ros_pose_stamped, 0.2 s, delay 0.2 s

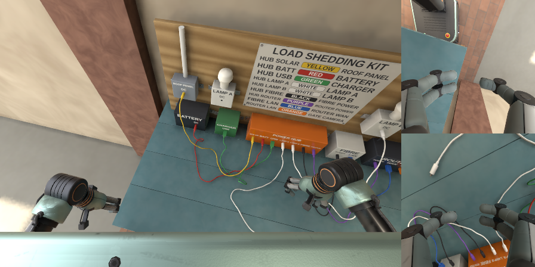R 293 -348 109, 0 -1 -100, 59 81 0, 36, tips 0 -27 129, 12 26 131, -12 26 131. L 262 340 77, 0 0 -100, 0 100 0, 36, tips 0 27 129, 12 -26 130, -12 -26 130. Base. Head 0 58. Camera 119 0 817, 52 0 -85, 0 -100 0
right_pose: {position: {x: 0.2932, y: -0.3484, z: 0.1088}, orientation: {x: 0.310, y: 0.951, z: -0.003, w: 0.003}}
right_gripper: {position: 0.0363}
right_thumb: {thumb_x: 0.0000, thumb_y: -0.0273, thumb_z: 0.1292}
right_index: {index_x: 0.0115, index_y: 0.0263, index_z: 0.1308}
right_middle: {middle_x: -0.0115, middle_y: 0.0259, middle_z: 0.1308}
left_pose: {position: {x: 0.2620, y: 0.3401, z: 0.0769}, orientation: {x: 0.001, y: -1.000, z: 0.001, w: 0.002}}
left_gripper: {position: 0.0364}
left_thumb: {thumb_x: 0.0000, thumb_y: 0.0273, thumb_z: 0.1292}
left_index: {index_x: 0.0115, index_y: -0.0260, index_z: 0.1305}
left_middle: {middle_x: -0.0115, middle_y: -0.0263, middle_z: 0.1303}
base: {forward: 0.0000, left: 0.0000, turn_left: 0.000}
head: {pan: 0.001, tilt: 1.020}

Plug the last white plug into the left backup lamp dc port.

right_pose: {position: {x: 0.2027, y: -0.3735, z: 0.0843}, orientation: {x: 0.546, y: 0.838, z: 0.001, w: -0.002}}
right_thumb: {thumb_x: 0.0000, thumb_y: -0.0277, thumb_z: 0.1296}
right_index: {index_x: 0.0115, index_y: 0.0270, index_z: 0.1309}
right_middle: {middle_x: -0.0115, middle_y: 0.0258, middle_z: 0.1309}
left_pose: {position: {x: 0.2614, y: 0.3397, z: 0.0772}, orientation: {x: 0.001, y: -1.000, z: 0.001, w: 0.002}}
left_gripper: {position: 0.0365}
left_thumb: {thumb_x: 0.0000, thumb_y: 0.0272, thumb_z: 0.1292}
left_index: {index_x: 0.0115, index_y: -0.0261, index_z: 0.1304}
left_middle: {middle_x: -0.0115, middle_y: -0.0273, middle_z: 0.1303}
base: {forward: 0.0001, left: 0.0000, turn_left: 0.000}
head: {pan: -0.001, tilt: 1.018}
